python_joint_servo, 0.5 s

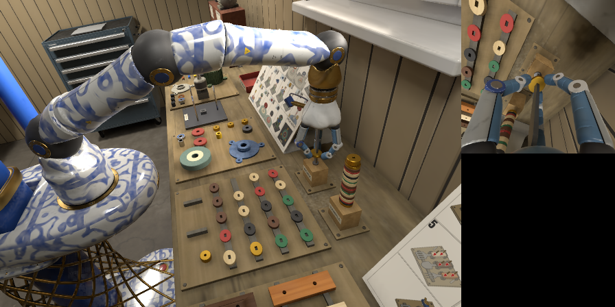R joints 22 59 31 52 -28 77 2, 663 -99 86, -3 -1 -100, 100 2 -3, 25, tips 0 -22 147, 18 10 147, -18 10 146. Torso joints 518. Base. Camera 393 -598 532, 8 79 -61, 97 -21 -14
arm.servo_j([0.379, 1.027, 0.536, 0.901, -0.480, 1.344, 0.029])
arm.gripper.move(0.025)
arm.move_thumb(0.000, -0.022, 0.147)
arm.move_index(0.018, 0.010, 0.147)
arm.move_middle(-0.018, 0.010, 0.146)
torso.move(0.518)
base.move(0.000, 0.000, 0.000)

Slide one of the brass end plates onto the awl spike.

arm.servo_j([0.447, 0.902, 0.546, 1.112, -0.456, 1.271, 0.049])
arm.gripper.move(0.035)
arm.move_thumb(0.000, -0.028, 0.146)
arm.move_index(0.024, 0.014, 0.146)
arm.move_middle(-0.024, 0.014, 0.146)
